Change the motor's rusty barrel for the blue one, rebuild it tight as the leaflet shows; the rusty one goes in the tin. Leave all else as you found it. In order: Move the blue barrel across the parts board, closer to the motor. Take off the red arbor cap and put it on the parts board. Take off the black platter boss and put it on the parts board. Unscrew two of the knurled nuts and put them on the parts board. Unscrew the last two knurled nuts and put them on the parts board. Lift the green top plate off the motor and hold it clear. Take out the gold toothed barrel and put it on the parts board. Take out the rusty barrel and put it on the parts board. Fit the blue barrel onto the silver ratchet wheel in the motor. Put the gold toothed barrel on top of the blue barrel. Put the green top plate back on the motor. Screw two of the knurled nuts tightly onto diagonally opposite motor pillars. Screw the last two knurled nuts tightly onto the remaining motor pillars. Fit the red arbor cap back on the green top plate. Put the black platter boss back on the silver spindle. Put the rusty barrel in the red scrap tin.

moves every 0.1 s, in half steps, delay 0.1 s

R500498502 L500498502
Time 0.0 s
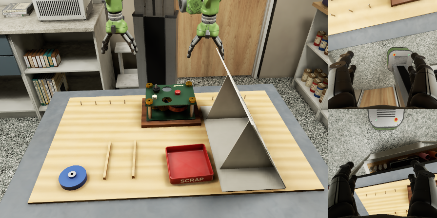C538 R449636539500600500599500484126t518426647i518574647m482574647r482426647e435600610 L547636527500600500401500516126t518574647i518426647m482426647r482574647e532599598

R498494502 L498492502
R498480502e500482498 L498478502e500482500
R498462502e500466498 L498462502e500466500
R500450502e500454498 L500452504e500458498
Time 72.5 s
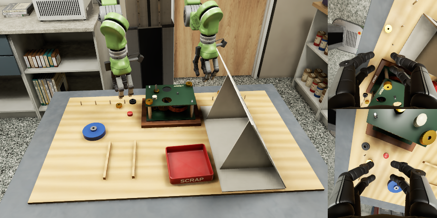C538 R463642464500600500539500408037t518474646i518527646m482526647r482474646e445596537 L541642494501600499535499406036t518526646i518474646m482474647r482526647e535606567

R574482451500526500500 L430478459502598501500
R566496457498524499500 L444490453502586501500
R552500465498518499500 L459498459499570502500
R532500479498512499500 L473498474499546502500
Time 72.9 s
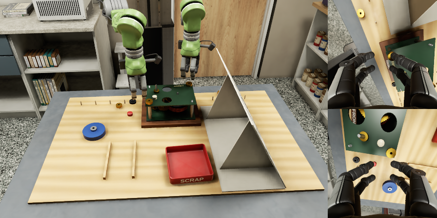C538 R478637454499600501521501402037t518474646i518527646m482526647r482474646e454587525 L526637486501600501466501406036t518526646i518474646m482474647r482526647e531602558

R513498494 L488498492499520502500
hold
R500496506 L500496506497500501500
L499498504
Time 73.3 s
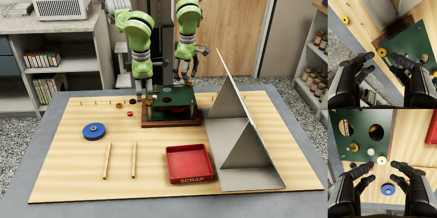C538 R483638451499600501516501401037t518474646i518527646m482526647r482474646e456585523 L522638482500600501447501415036t518526646i518474646m482474647r482526647e530602554

R499500502
hold
hold
hold
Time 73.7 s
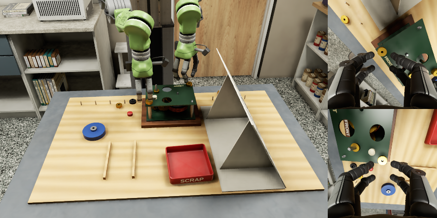C538 R483638451500600501516501401037t518474646i518527646m482526647r482474646e456585523 L522637483500600500447500415036t518526646i518474646m482474647r482526647e530603555

R499516502t500502500i500498500m500497500r500503500 L501516504t500499500i500503499m500504499r500496499
R499532502t500509498i500487497m500487497r500513497 L499532504t500491498i500514496m500514496r500486496e501516503
R499534502t500502499i500497499m500496499r500503499 L499534502t500497500i500505499m500505499r500495499e500510506
R499524502t500499501i500501501m500502501r500498501 L499524502t500501501i500498501m500497501r500503501
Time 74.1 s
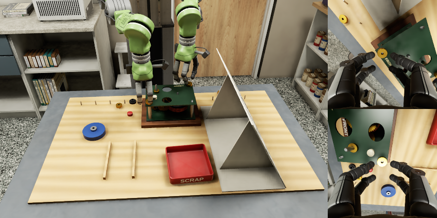C538 R483641451500600501516501401031t518477646i518524646m482523646r482478646e456587523 L522641483500600500447500415030t518524646i518477645m482478646r482522646e530605555

R499512502 L501512503
Rt500498501m500504501 Li500494502
Rr500498500 L499498502i500498501
hold
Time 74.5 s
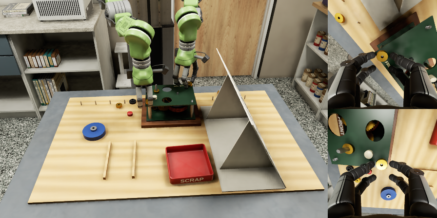C538 R483645451500600501516501401033t518476647i518524647m482524647r482476647e456588523 L522644483500600500447500415033t518524647i518475647m482476647r482524647e530606556

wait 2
Rt500506500i500494500m500494500r500506500 Lt500495500i500506500m500506500r500494500
Rt500511500m500490500r500511500 Li500511500m500510500r500490500
Rt500505500m500495500r500507500 Lt500495500i500506500m500505500r500495500
Rt500499500i500494500m500495500r500505500 Lt500495500m500505500r500495500
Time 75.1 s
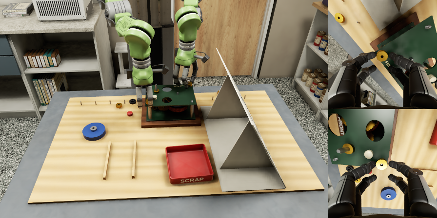C538 R483645451500600501516501401025t518480647i518521647m482520647r482480647e456588523 L522644483500600500447500415025t518521647i518479647m482480647r482520647e530606556

Rt500503499i500498499 Lt500497500i500500499m500504500r500496500
Rt500519493i500477490m500478490r500522490 Lt500485494i500524490m500521491r500479491
R499500502t500533483i500460476m500461476r500538476 Lt500472484i500543474m500538476r500462476
Rt500538477i500453467m500458468r500542468 Lt501464477i500552461m500543465r500457465
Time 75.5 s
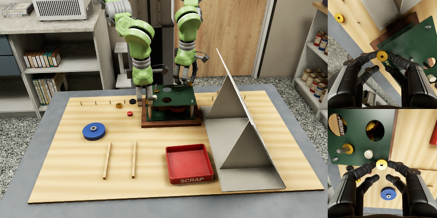C538 R483645451500600501516501401021t518481647i518518646m482512645r482488645e456588523 L522644483500600500447500415021t518518647i518480647m482488645r482512645e530606556

R500498500498484499500t500539475i500452465m500464471r500536471 L497498501500482500500t500467480i500548466m500533475r500467475
R502498494498452499500t500537477i500454467m500466474r500534474 L493498496500452500500t500467480i500548467m500533476r500467476
R503496491501430498500t500536478m500467475 L492498491501430498500t500466480i500549466m500534475r500466475
R506496489501422498500 L495498490498422499500i500549465
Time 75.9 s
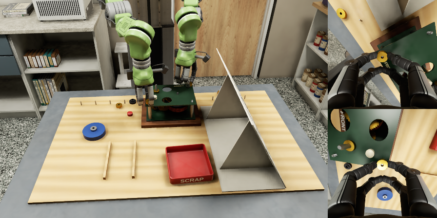C538 R483645450500600500531500405018t519483646i518517646m482505641r482496641e456589523 L522645482500600500461500408017t518516646i518483646m482495641r482505641e530605556

R508498490498420499500 L495496490498420499500
R509496492498420499500 L498496489498420499500
R508496494500438500500i500453466m500466474 L497498490500438500500t499468481i500548467m500533476r500467476
R505498498500470500500 L498496495499468502500
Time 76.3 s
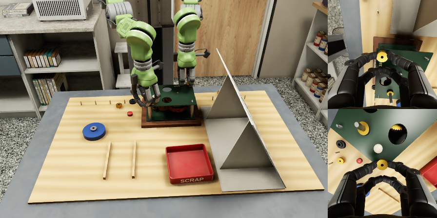C538 R484645448500600500578500438018t519483646i518517646m482505641r482496641e457589520 L522645480501600500517500401017t519515646i518482646m482495641r482505641e530602554

hold
Li501548468m500533477r500467477
L494498498498500499500
hold
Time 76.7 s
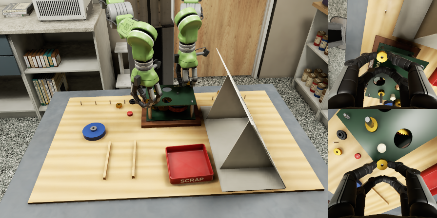C538 R485645448500600501586501449018t519483646i518517646m482505641r482496641e458589519 L522645479500600501531500405017t518516646i518482646m482495642r482505642e530601554

Lt500469482i501547469m500532477r500468477
Lt500470483i501546470m500531478r500469478
Lt500471484i501545472m500530479r500470479
L499500502500500500500i501545472
Li501545472
Li501545472
hold
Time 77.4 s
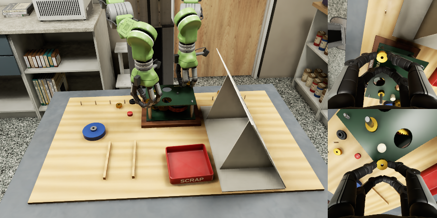C538 R485645448500600501586501449018t519483646i518517646m482505641r482496641e458589519 L522645479501600501531500405017t518516646i518482646m482495642r482505642e530601554

L499498502
hold
Rm500467474r500533474 Lm500529479r500471479
Rr500533473 Lm500528479r500472479
Rt500527486i500464479m500476483r500524483 Lt500479490i500534483m500520487r500480487
Rt500508497i500488496m500494496r500506496 Lt500494498i500511497m500504497r500496497
Rt500499500i500500501m500504500r500496500 Lt500501500i500499500m500496500r500504500
Rt500499500i500501500m500505500r500495500 Lt500501500m500495501r500505501
R499498502t500499500i500502500m500505501r500495501 Lt500501500i500499500m500495501r500505501
Rt500499499i500502499 Lt500502500i500499500
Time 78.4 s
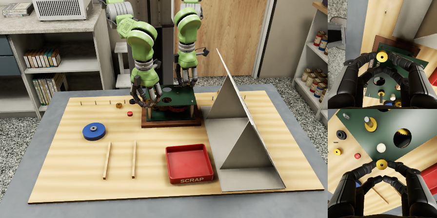C538 R485645448500600501586500449023t519480647i518518647m482508641r482492641e458589519 L522645479501600500531500405022t518518646i518480647m482492642r482508642e530601554

Li500498499m500498500r500502500
Rm500500499r500501500 Lt500502499
R500498506i500499500m500499500r500501500 L504500501t500500499m500501500r500499500
R507496522i500499500 L520498505t500499500i500500501m500497501r500503501
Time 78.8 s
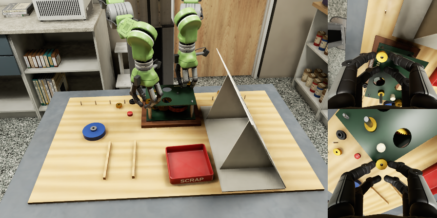C538 R485645448500600501586500448026t519479646i518520646m482511642r482490642e458589519 L522645479501600500531500405026t518520646i518478646m482489643r482511643e530601554

R517496531m500499500r500501500 L523494500499500502500t500500501i500501501m500493503r500507503
R521496520t500501500m500501500r500499500 L486496485m500492503r500508503
R517498493t500501501i500501501m500507503r500493503 L449498476i500501500m500493503r500507503
R497500459m500508504r500491504 L445498500m500496501r500504501
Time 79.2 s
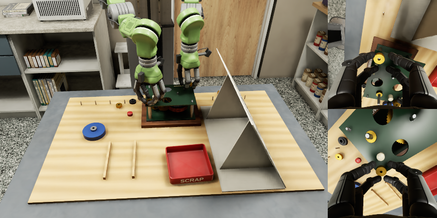C538 R488644451499600500586501448024t519479646i518519646m482510642r482489643e458590522 L523644478500600501531501405030t518520646i518474648m482483645r482517645e530600553

R473500444m500506503 L471500530i500507498
R452496467r500497501 L519500544i500503499m500499500r500501500
R457498508t498509498 L552498533i500501499
R486500552t499503499m500502501 L558502503
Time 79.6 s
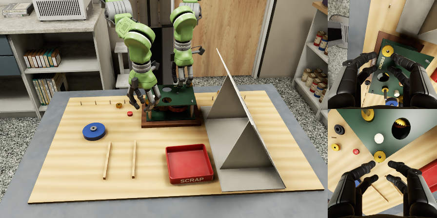C538 R482645444500600501586501448026t519479647i518520647m482517645r482482646e458586516 L520644482500600499530499405032t517528648i518480646m482480646r482520646e529601556

R522494567t499500500m500503501r500498501 L532500475t502491498i500499500
R545498541t500499500 L483496463t501497499
R542500495i500490497 L448498474
R512498451i500497499r500499500 L442498503t500501500
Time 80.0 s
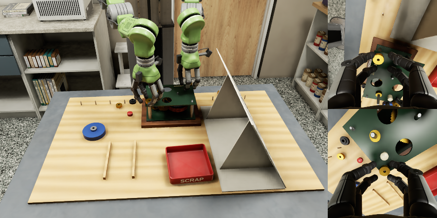C538 R487644452500600500586500448027t518479647i518522647m482519646r482480647e457591524 L523644478500600501531501405030t519520646i518473647m482480646r482520646e531600552

R477502439m500501500 L469500529i500507499
R453498465 L515500543i500503500
R455496508t499509498 L552498533m500499500
R486498552t500503499 L558502503
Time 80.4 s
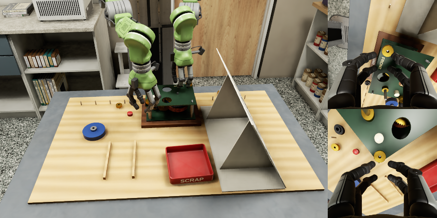C538 R482645443500600501586501448026t518478647i518520646m482520646r482480646e458586516 L520644482500600500530500405033t518528648i518479647m482480646r482520646e529601556

R524494567 L532500475t500491498
R549498542t500499500i500496499 L483496463t500497500
R543502498i500490498 L448498474
R512500453i500496499 L442498501t500501500i500503499
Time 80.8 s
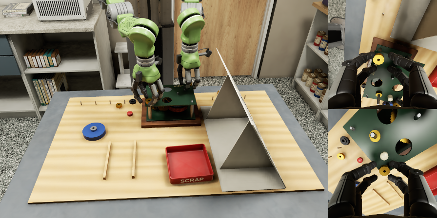C538 R488644452500600500586500448027t518480646i518522647m482520646r482480646e457590524 L523644478500600501531501405030t518520646i518474648m482479646r482520646e531600553

R475502438i500499500 L469500529t500501500i500507498
R453498465r500499500e482498479 L515500543i500502499
R457496508t499509498e476526515 L552498533
R486498552t500503500 L558500503t501495499
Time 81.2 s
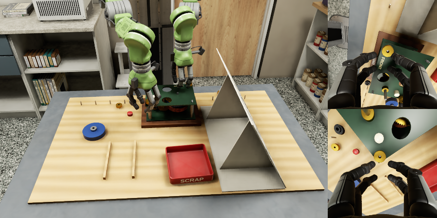C538 R482645443500600501586501448027t518478646i518521647m482520646r482479646e458586516 L520644482500600499530500405032t518528648i518479646m482479646r482520646e529600556

R524494567t500501500 L532500475t501491498
R547498541e507508523 L483498463t500497499e490494448
R544500496t500499500i500490497 L448498474
R512500451i500496499 L442498501i500503500
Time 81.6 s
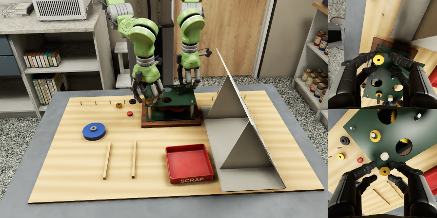C538 R487644452500600499586500448027t518480646i518522647m482520646r482479647e457592524 L523645478500600501531501405030t519520646i518474647m482479646r482520646e531600553

R475500437i500499500 L469498529t500501500i500507499
R451498464 L517500544i500502500
R457496508t499509498 L553498531
R488498555t500503499 L556502502t501495499
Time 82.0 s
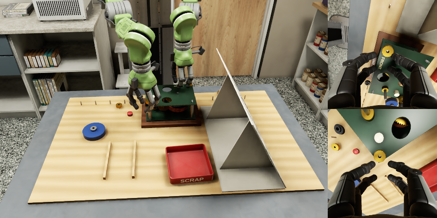C538 R482645443500600501586501448027t518478647i518521647m482520646r482479647e458586516 L520644482500600500530500405032t518528648i518479647m482479646r482520646e529601556

R524494567t500501500 L532500475t501491499
R548500540 L483496463t500497500
R544502496i500490497 L451498470
R512500453t500499500i500497499 L453498495t500501500
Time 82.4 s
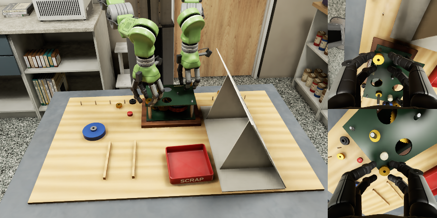C538 R488644452500600500586500448027t518480646i518522647m482520646r482479647e457591524 L523644478500600501531501405030t519520647i518473648m482479646r482520646e531600552

R479500438 L480500514i500507498
R465498467 L506500521i500505499
R475496504t499509498 L517498512i500501500
R492498529 L516498510
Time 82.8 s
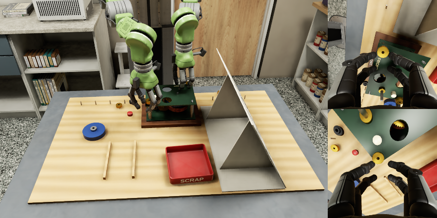C538 R484645444500600501586501448027t518477647i518521646m482520646r482479647e458586516 L520644479500600500531500405025t519521647i518480646m482479646r482520646e529600554

R507494528t500501500
R509498518
hold
hold
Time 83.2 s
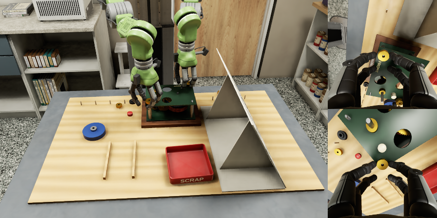C538 R485644448500600500586500448026t518480646i518521646m482520646r482479647e457589520 L522644480500600500531500405026t519522647i518479647m482479646r482520646e530600555

L498500499
R499498502
hold
hold
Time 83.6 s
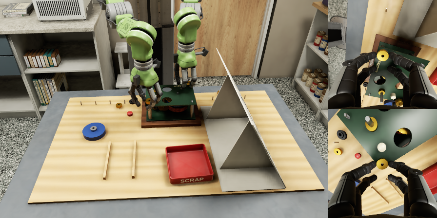C538 R485644448500600501586500448026t518479646i518521646m482520646r482479647e458589520 L521644480500600500531500405026t519521647i518479647m482479646r482520646e530600554

hold
hold
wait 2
L498500499
hold
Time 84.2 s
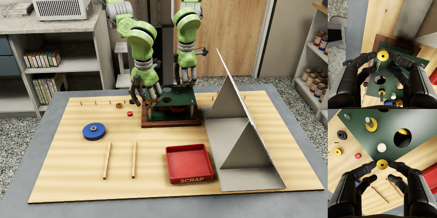C538 R485644448500600501586501448026t518479646i518521646m482520646r482479647e458589520 L521644480500600500531500405026t519521647i518479647m482479646r482520646e530600554

L499498502
hold
hold
R506498513 L512498502
R516498527 L534498499
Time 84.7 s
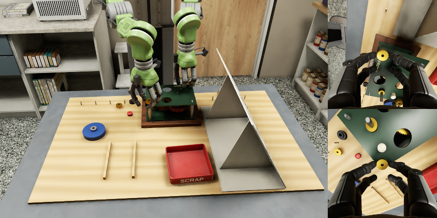C538 R485644448500600501586500448026t518479646i518521646m482520646r482479647e458589520 L521644479500600500531500405026t519521647i518479647m482479646r482520646e530600554

R521498524 L515498488
R523498508 L467498472
R508500477 L444500485
R481502445 L452500517i500509498
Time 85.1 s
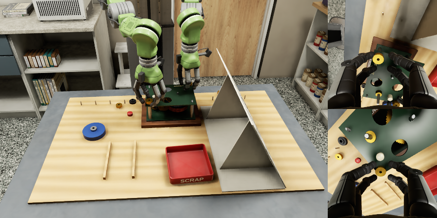C538 R489644451500600500586500448026t518479646i518521646m482520646r482479647e459589522 L523644477500600501531501405034t519521647i518471648m482479646r482520646e530599551

R459500452r500501500 L492502542i500508498
R451496483 L539500541i500502499
R471498530t499506499 L556498515
R505496565t500501500 L548500485
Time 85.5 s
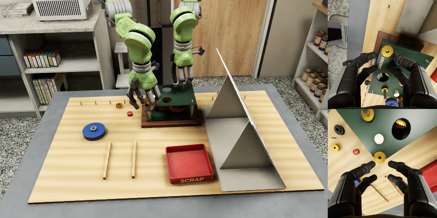C538 R482645443500600501586501448027t519478647i518521646m482520646r482479647e457586516 L520644481500600499530500405031t518527648i518480646m482479646r482520646e530601557

R538496557 L507498467t500495499
R548502521 L461498466t500499500
R529498472i500494499 L441498488i500502500
R492500438i500498500 L450498517i500509499
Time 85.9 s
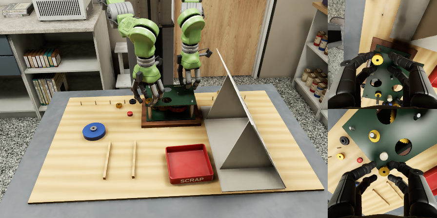C538 R488644452500600500586500448027t518479647i518522647m482520646r482479647e458590523 L523644477500600501531501405033t518520647i518471648m482479646r482520646e530599551

R463502449 L491500537i500507499
R451496483t498508498e490492486 L537500540i500502500e517520537
R470498532t499506498 L557500518
R506494568t500501500 L549502487i500499500
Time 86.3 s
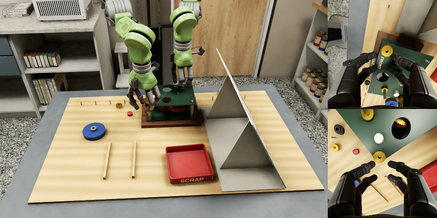C538 R483645443500600501586501448028t519477647i518521647m482520646r482479647e457585516 L518644481500600500530500405027t518523647i518480647m482479646r482520646e530601557

R538496557 L507498467t501495499
R548502521 L462496464t500499500
R529500472 L441496486
R492500438 L450498517i500509498
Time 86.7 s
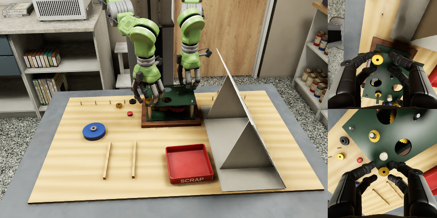C538 R488644452500600500586500448027t518479647i518522647m482520646r482479647e458588523 L523644477500600501531501405033t519520647i518471648m482479646r482520646e530600551

R461500448 L491502539i500507499
R451494483t498509498 L539500541i500502500
R469498534 L558498516
R506496568t500501499 L549502487t501495498
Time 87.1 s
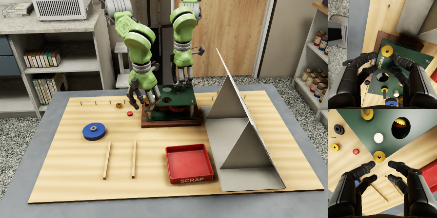C538 R482645443500600501586501448027t519478647i518521647m482520646r482479647e457584516 L520644481500600500530500405030t517526648i518480647m482479646r482520646e530601557

R538496555 L507498467t501496498
R549502519t500499500 L462496464
R529498470i500494498 L441496486t500501500
R492502438i500499499 L450498517t500501501i500509498
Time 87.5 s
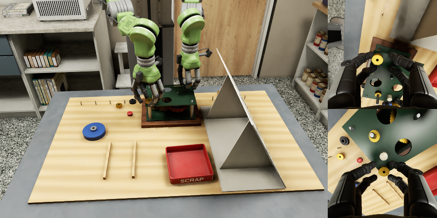C538 R488644452500600500586500448027t518479646i518522647m482520646r482479647e458587523 L523644477500600501531501405033t519520646i518471648m482479646r482520646e530600551

R460502450 L491502539i500507498
R448494484t499509498 L538502543i500502499
R469498534t500506499i500500501 L557498518
R507496566t500502500 L549500487t501494498i500499500
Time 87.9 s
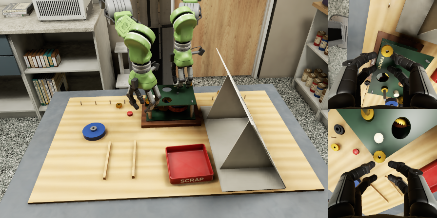C538 R482645443500600501586501448027t518478647i518521646m482520646r482479647e457584516 L520644481500600500530500405030t518526648i518480646m482479646r482520646e530601557

R538496555 L508498465
R550502521t500499500i500491498 L460498463
R529500472i500494498 L441498486
R492502438i500498499 L450498517t500501501i500509499
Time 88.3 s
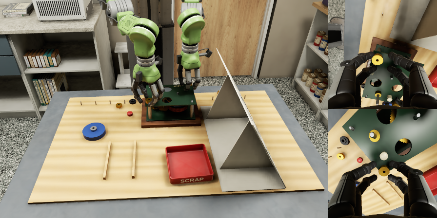C538 R488644452500600500586500448027t518480646i518522647m482520646r482479647e458587523 L523644477500600501531501405033t519520646i518471648m482479646r482520646e530599551

R461502448 L491500539i500508499
R451494483t499509498i500501500 L538500543i500502500
R471498535 L552500522
R506496568t500502500 L535502497t500494498
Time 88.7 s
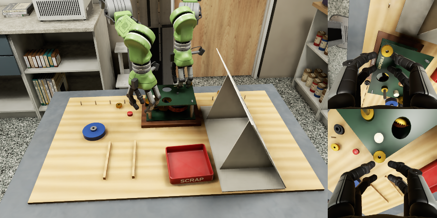C538 R482645443500600501586501448026t519478647i518520646m482520646r482479647e457584516 L520644481500600500530500405030t518526648i518480646m482479646r482520646e530601557

R530494555t500500501 L505498485t500494498
R530500519i500492498 L485496488
R514500484t500499500i500492499 L479498495t500499500
R495502473i500497500e506516470 Lt500501500e496504488
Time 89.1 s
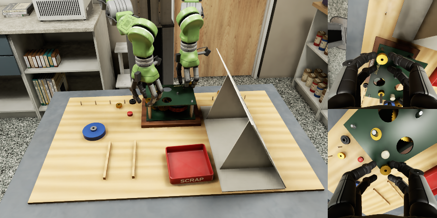C538 R486644452500600500586500448028t519479647i518523647m482520646r482479647e457587523 L523644480500600500531500405025t518520646i518480647m482479646r482520646e530600554

R488500481i500499500
Ri500501500
R499496504 L501498504
hold
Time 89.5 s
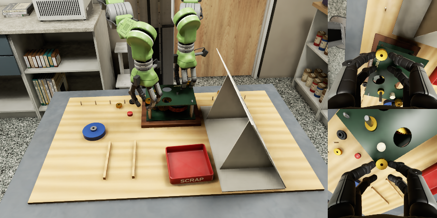C538 R485645447500600501586501448026t519479647i518520646m482520646r482479647e458589520 L521644479500600500531500405027t518521646i518478647m482479646r482520646e530600554

hold
hold
hold
hold
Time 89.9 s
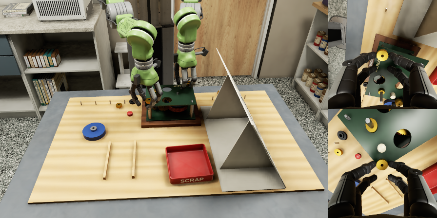C538 R485644448500600500586500448026t519479647i518521646m482520646r482479647e458589520 L521644479500600500531500405026t518521646i518479647m482479646r482520646e530600554

R499498502
R499498502
hold
hold
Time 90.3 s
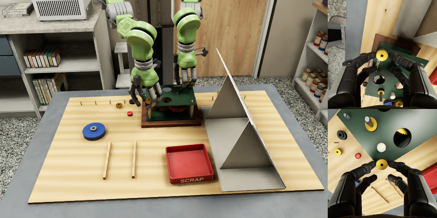C538 R485644448500600501586500448026t519479647i518521646m482520646r482479647e458589520 L521644479500600500531500405026t518521646i518479647m482479646r482520646e530600554

R501498504 L504498501
R509498518 L521498501
R517498529 L532498500
R523500520 L498500487
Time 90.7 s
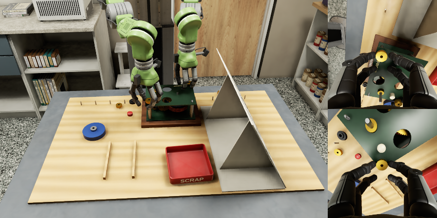C538 R485644449500600500586500448026t519479647i518521646m482520646r482479647e458589521 L523644479500600500531500405028t518521646i518477647m482479646r482520646e530600554

R520498496 L454500474
R498498461 L444498496i500504499
R471502442 L465498528i500509498
R454498463t499505499 L510500544i500504499
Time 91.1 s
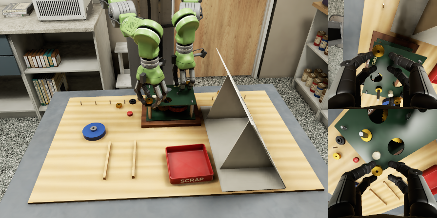C538 R489644449499600501586501449031t520475647i518521646m482520646r482479647e460588519 L519644477500600500531500405029t518521646i518476647m482479646r482520646e528599551

R454496503t499510498 L550500534i500501500
R481498549 L558500503i500499500
R519494568t500501500 L536500476t501493499
R545496543t500499500 L488496462
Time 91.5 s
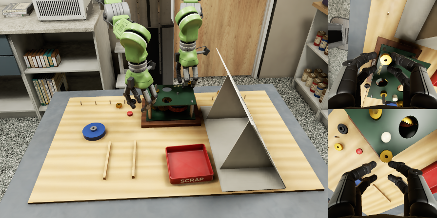C538 R481644446500600500585500448027t519480646i518523647m482520646r482479647e456589520 L524645481500600500530500405027t518523647i518480646m482479646r482520646e531601557

R546502501i500491498 L449498470t500499500
R516500455 L441496499
R479502438i500499500 L462500529i500510498
R452498462e496480469 L510502544i500505499e508520539
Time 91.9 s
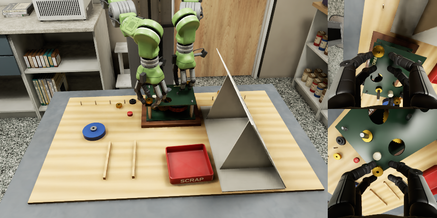C538 R489644449499600501586501449029t520476647i518521646m482520646r482479647e460587519 L519644477500600500531500405029t518520646i518475647m482479646r482520646e529599551

R454496503t498510498e475520512 L550500534i500501500e510514520
R483498549 L558500503
R521494568t500501500 L537500477t501493499
R546496543 L489496464
